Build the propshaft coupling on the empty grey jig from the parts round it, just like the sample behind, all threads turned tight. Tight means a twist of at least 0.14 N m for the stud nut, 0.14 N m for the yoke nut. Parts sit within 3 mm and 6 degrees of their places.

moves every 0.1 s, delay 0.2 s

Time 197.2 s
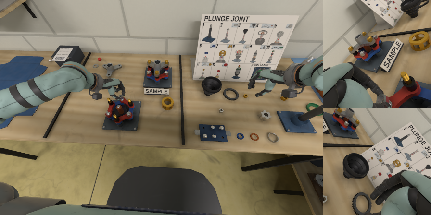C559 R587595325500600500473500596025t513521605i518558606m504558605e631531242 L455616336515598488444499417006t513474604i513449605m506463554e378568275

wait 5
Lt500497499i500504499
Lt499500500i500501500
Lt500501500i500499500
Lt500502500i500498500
hold
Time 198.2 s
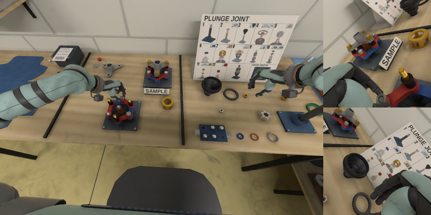C559 R587595325500600500473500596025t513521605i518558606m504558605e631531242 L455618336515598488444499417008t512475604i513446605m506463554e378569275

Lt500502500
Lt501500500
hold
L500499499501500501500t500499500
L501499499503500504500
L501500498505500506500t500501500i500498500m500500502
L501500498505500507500
L501499498505500507500m500502504
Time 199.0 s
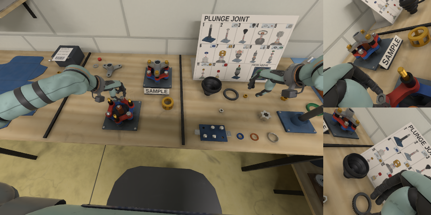C559 R587595325500600500473500596025t513521605i518558606m504558605e631531242 L455618336510599492444499417009t513476604i513445605m506463554e378569275

L501499498505500507500t500501501m500502504
L496499502504500506500t500501501
L488499507
L488499503m500500502
L496499491
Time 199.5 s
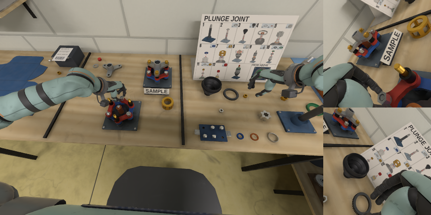C559 R587595325500600500473500596025t513521605i518558606m504558605e631531242 L452618337500600500444499417011t513477605i513444605m506465559e379569276

L507498484
L517498485m500499501
L521499492
L516498503i501506499
L505498512m500499501
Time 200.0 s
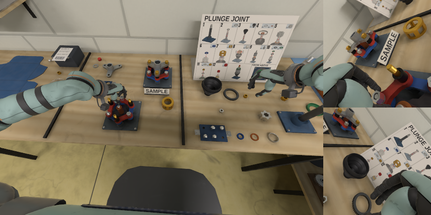C559 R587595325500600500473500596025t513521605i518558606m504558605e632531242 L457618333500600500444500417012t513478605i513442606m506465561e380571276

L491499517i500501500
L482499513
L478498505i500499500
L483499495t494495499
L495499486
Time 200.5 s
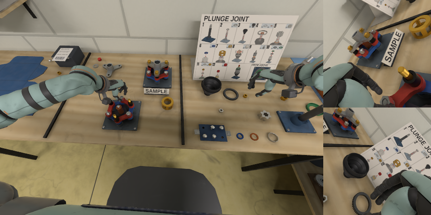C559 R587595325500600500473500596025t513521605i518558606m504558605e631531243 L453618339500600500444499417014t514480605i513444605m506464562e379569277

L507499483
L518498485t501500500
L521499492t501500500i501504500
L516499503i501507499
L505498512i500502500
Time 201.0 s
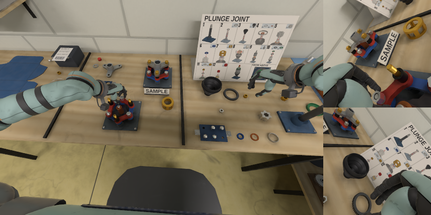C559 R587595325500600500473500596025t513521605i518558606m504558605e631531242 L457618333500600500444500417012t513478605i513442605m506464562e380571276

L491498517
L482499513
L478499505501500500500
L484499495t494495499
L495499486
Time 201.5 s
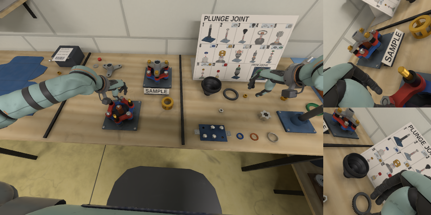C559 R587595325500600500473500596025t513521605i518558606m504558605e631531243 L453618339500600500444500417014t515480605i513443605m506464562e379569277

L507498483t499499500
L517498485
L521499492
L516498503i501506499
L505498512
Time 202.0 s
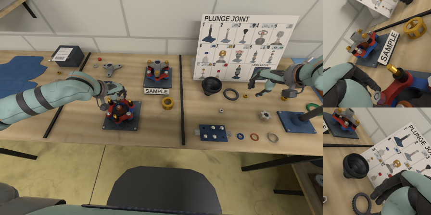C559 R587595325500600500473500596025t513521605i518558606m504558605e631531242 L457618333500600500444500417012t512478605i512442606m506464562e380571276

L491499516i500501500
L482499512
L478499505
L484499496
L495499486
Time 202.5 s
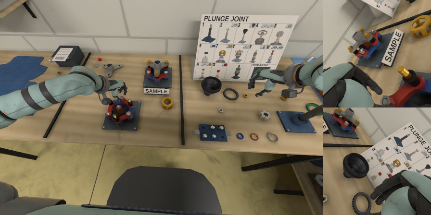C559 R587595325500600500473500596025t513521605i518558606m504558605e631531243 L453618339500600500444500417014t514480605i513444605m506464562e379569277

L507498482
L518498485
L521499492
L516498503i501506499
L505498512
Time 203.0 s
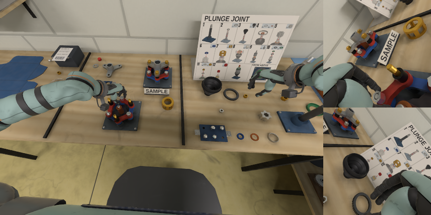C559 R587595325500600500473500596025t513521605i518558606m504558605e631531242 L457618332500600500444500417013t512478605i512442606m506464562e379571276

L492499517i500500499
L483499513i500499500
L478499505i500499500
L483499495t495495499
L495499486
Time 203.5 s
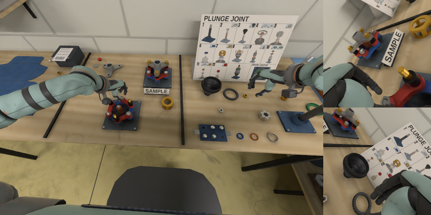C559 R587595325500600500473500596025t513521605i518558606m504558605e631531243 L453618339500600500444500417014t514480605i513443605m506464562e379569277

L507498482
L518498485t501500500
L521499493i501505500
L516498503i501507499
L505498512i500502500
